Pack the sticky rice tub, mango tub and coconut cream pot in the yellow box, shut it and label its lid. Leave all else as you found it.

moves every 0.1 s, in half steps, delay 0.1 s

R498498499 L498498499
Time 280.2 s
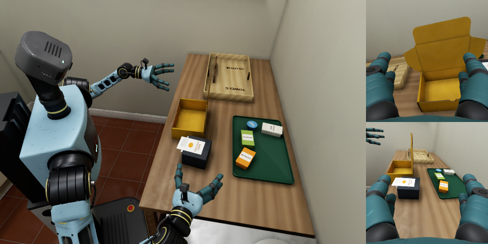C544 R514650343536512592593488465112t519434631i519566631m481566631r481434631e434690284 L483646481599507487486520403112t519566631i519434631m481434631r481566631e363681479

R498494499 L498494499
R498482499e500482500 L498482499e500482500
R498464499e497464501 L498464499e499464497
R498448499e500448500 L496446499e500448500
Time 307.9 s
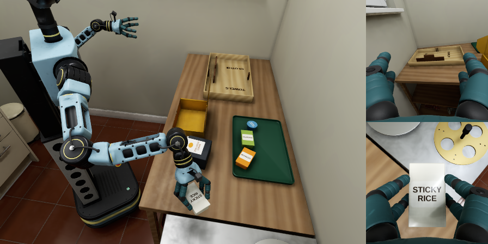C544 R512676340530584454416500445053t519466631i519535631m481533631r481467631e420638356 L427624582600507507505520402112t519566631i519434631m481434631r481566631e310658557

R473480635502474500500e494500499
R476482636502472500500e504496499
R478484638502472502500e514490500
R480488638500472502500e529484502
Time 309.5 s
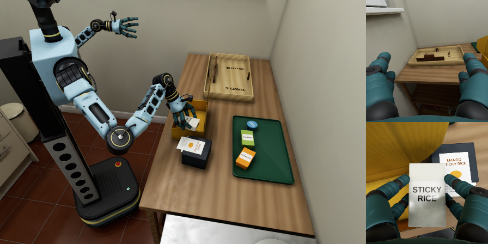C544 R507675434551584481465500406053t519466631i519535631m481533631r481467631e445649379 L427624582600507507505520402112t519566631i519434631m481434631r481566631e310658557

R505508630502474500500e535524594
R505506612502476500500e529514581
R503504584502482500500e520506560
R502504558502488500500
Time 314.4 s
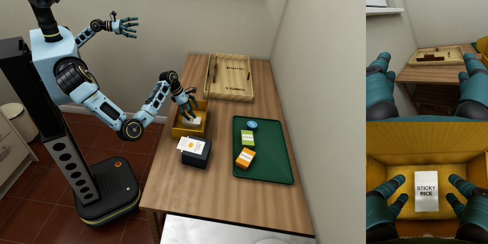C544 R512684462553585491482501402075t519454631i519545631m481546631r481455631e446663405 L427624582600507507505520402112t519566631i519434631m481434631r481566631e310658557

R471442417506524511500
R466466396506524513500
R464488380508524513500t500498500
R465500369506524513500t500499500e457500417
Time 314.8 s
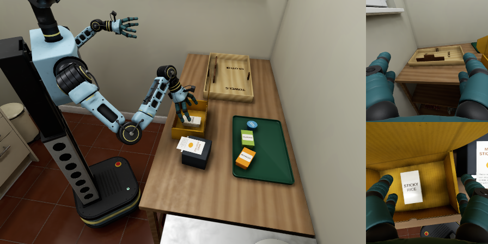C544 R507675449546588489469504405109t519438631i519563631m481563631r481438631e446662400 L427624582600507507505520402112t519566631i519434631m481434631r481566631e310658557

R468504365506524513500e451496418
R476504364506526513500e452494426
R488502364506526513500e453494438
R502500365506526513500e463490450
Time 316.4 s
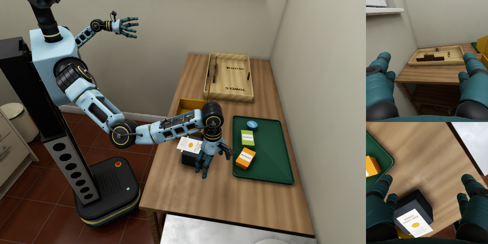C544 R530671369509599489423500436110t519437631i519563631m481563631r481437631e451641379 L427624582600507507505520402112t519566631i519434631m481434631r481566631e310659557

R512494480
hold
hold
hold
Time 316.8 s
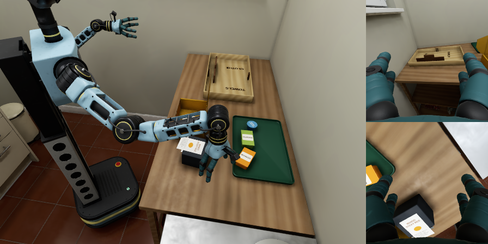C544 R533670366509599489422500438110t519437631i519563631m481563631r481437631e455636381 L427624582600507507505520402112t519566631i519434631m481434631r481566631e310659557

hold
hold
hold
R496498503
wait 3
B500499501
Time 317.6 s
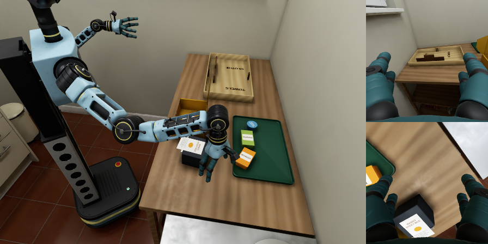C544 R533670366509599489422500438110t519437631i519563631m481563631r481437631e454637381 L427624582600507507505520402112t519566631i519434631m481434631r481566631e310659557

B501493510
B502483525
B504472542
B505464555
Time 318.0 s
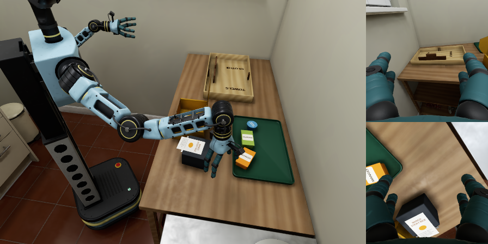C544 R540669372510599489425500434110t519437631i519563631m481563631r481437631e459637381 L423625583599507512510520402112t519566631i519434631m481434631r481566631e308659553

B506459562
B507458563
B506462558
B505469548
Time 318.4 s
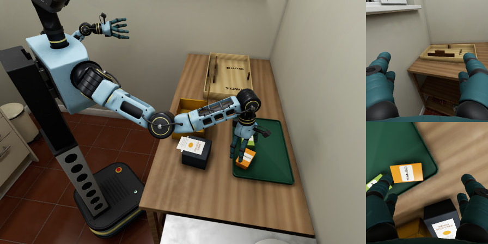C544 R565670392512599491438500421110t519437631i519563631m481563631r481437631e482637388 L412624578595507530528520406112t519566631i519434631m481434631r481566631e303658530

R494494503500500500500 B503480532
B501491514
hold
hold
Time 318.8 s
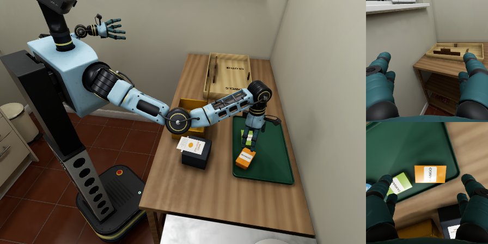C544 R575670404512599492445500417110t519437631i519563631m481563631r481437631e495637393 L407624576592507537535520409112t519566631i519434631m481434631r481566631e302659516

hold
hold
hold
hold
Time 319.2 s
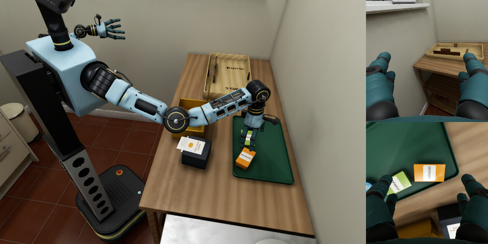C544 R574670403512599492445500417110t519437631i519563631m481563631r481437631e495636393 L407624576593507537535520409112t519566631i519434631m481434631r481566631e302659516

hold
hold
R496508497
R497522495
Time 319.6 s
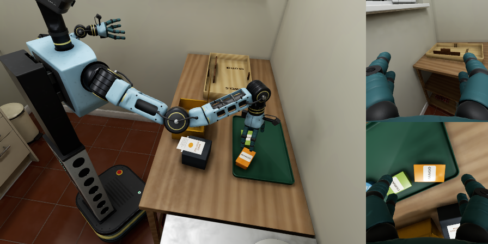C544 R574670403512599492445500417110t519437631i519563631m481563631r481437631e495636393 L407624576593507537535520409112t519566631i519434631m481434631r481566631e302659516

R497544493
R496564491500502500500
R496576491
R495578493
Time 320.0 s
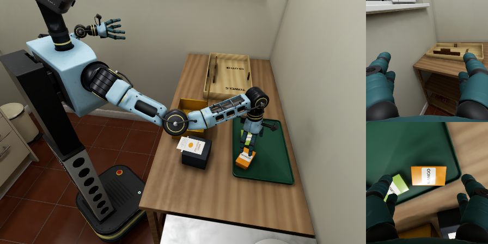C544 R574678402512599492444500417110t519437631i519563631m481563631r481437631e494639393 L407624576593507537535520409112t519566631i519434631m481434631r481566631e302659516

R495564495
R494546497
R496524497
hold
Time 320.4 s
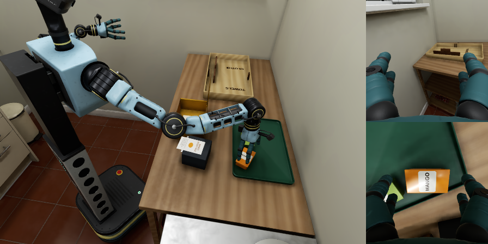C544 R573689402512599492444500417110t519437631i519563631m481563631r481437631e492643393 L407624576593507537535520409112t519566631i519434631m481434631r481566631e302659516

hold
hold
R498504500
R498510500500502500500
R498518500
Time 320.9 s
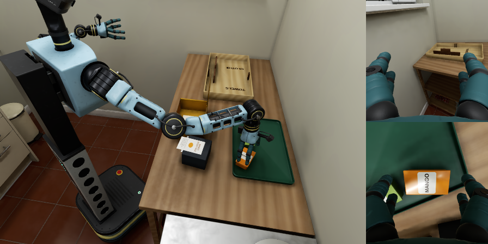C544 R573690401512599492444500417110t519437631i519563631m481563631r481437631e492643393 L407624576593507537535520409112t519566631i519434631m481434631r481566631e302659516

R498524500
R498530500500500500500
R496532499
R496532499
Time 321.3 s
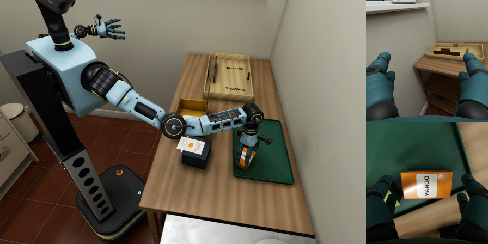C544 R573695401511599492443500418110t519437631i519563631m481563631r481437631e491644394 L407624576593507537535520409112t519566631i519434631m481434631r481566631e302659516

R498530500t500505500i500495500m500495500r500505500
R498526500
R498518500t500505500i500495500m500495500r500505500
Rt500505500i500495500m500496500r500504500
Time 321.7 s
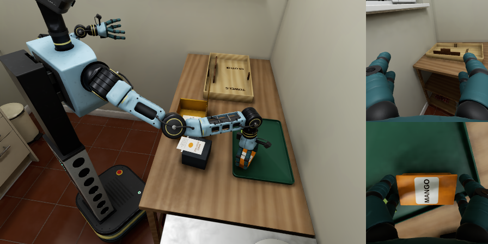C544 R573700401511599492443500418101t519441631i519559631m481559631r481441631e491645395 L407624576593507537535520409112t519566631i519434631m481434631r481566631e302659516

Rt500505500i500495500m500496500r500505500
R498500500t500501500i500499500m500499500r500501500
R498500500t500503501i500493502m500493502r500506502
Rt500507501i500487502m500487502r500512502
Rt500510502i500484503m500484503r500515503
Ri500485502r500515502
Rm500486502
R498496500
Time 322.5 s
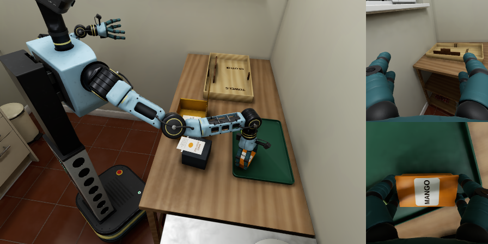C544 R573701401512599492443500418095t519444631i519556631m481556632r481444632e491646395 L407624576593507537535520409112t519566631i519434631m481434631r481566631e302659516

R498488500
R498472498500498500500
R496450497500494500500
R491430494500488500500
R482412487500478500500
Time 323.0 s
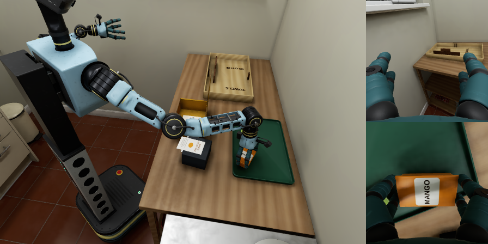C544 R573698401511599492444500417095t519444631i519556631m481556632r481444632e491645394 L407624576593507537535520409112t519566631i519434631m481434631r481566631e302659516

R468410474500470500500e484490442
R448418460500462500500
R425436454502456502500
R405456452502452502500
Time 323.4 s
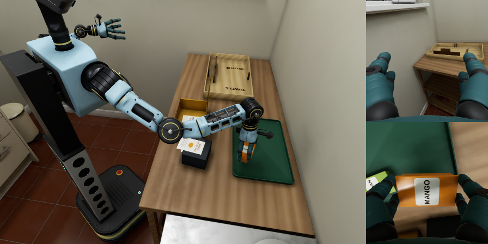C544 R569683398513599494458500409095t519444631i519556631m481556632r481444632e488644385 L407624576593507537535520409112t519566631i519434631m481434631r481566631e302659516

R388474459500452502500
R374486468500454502500e406538428
R367492483500456502500e399522422
R362494497500456502500e397502420
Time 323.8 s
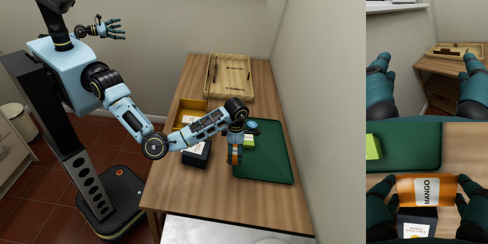C544 R552678391514599498485501401095t519444631i519556631m481556632r481444632e475650372 L407624576593507537535520409112t519566631i519434631m481434631r481566631e302659516

R362496511500456502500e399500432
R362498521499456504500e403508453
R366498532499456504500e408516471
R373498539499454504500e416518482
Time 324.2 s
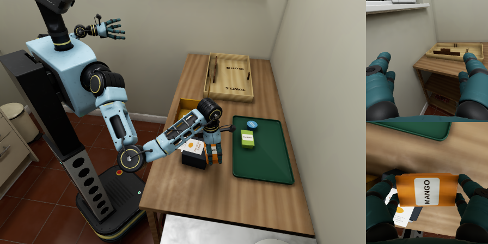C544 R529677392515599502511500401095t519444631i519556631m481556632r481444632e457652360 L407624576593507537535520409112t519566631i519434631m481434631r481566631e302658516

R383498551500454502500e429514489
R395500562502454502500
R413500573502452502500
R431500585501452504500
